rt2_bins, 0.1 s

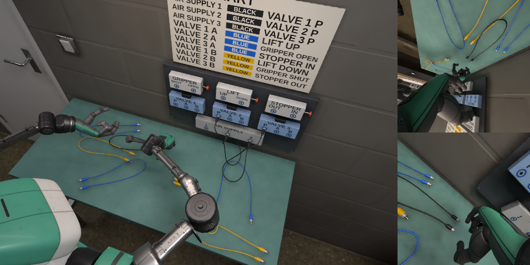R 615 -82 63, -2 -1 -100, 100 6 -2, 29, tips 16 16 108, 16 78 110, 6 43 74, -10 40 67, -21 39 60. L 578 103 268, 89 -46 3, 24 53 81, 51, tips 15 -16 125, 24 -82 126, 6 -82 126, -10 -40 66, -21 -39 59. Base. Camera 37 -458 1104, 56 20 -80, 33 -94 -1

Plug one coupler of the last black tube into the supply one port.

0 129 128 127 129 128 127 209 128 128 128 128 126 128 128 128 128 128 128 128 128 128 128 128 128 128 128 128 128 166 128 127 128 128 131 128 128 131 128 128 128 128 128 128 128 128 128 128
